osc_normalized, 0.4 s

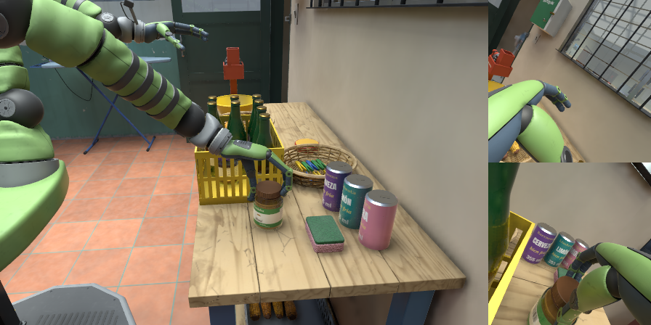R 757 -75 88, 31 -10 -94, 90 -28 33, 68, tips 15 -2 145, 23 81 144, 6 82 143. L 581 324 397, 85 -38 -35, -46 -88 -15, 118, tips 15 27 141, 23 -110 144, 6 -110 144. Camera 668 -722 485, 5 90 -44, 100 -7 -2

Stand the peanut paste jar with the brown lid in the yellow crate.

[-0.001, 0.000, 0.157, 0.006, 0.005, 0.007, 0.13, 0.002, 0.067, 0.003, -0.006, -0.051, -0.015, 0.000, -0.031, -0.008, 0.002, -0.001, -0.001, 0.000, 0.000, 0.000, -1.00, 0.000, 0.000, 0.000, 0.000, 0.000, 0.000, 0.000, 0.000, 0.000]
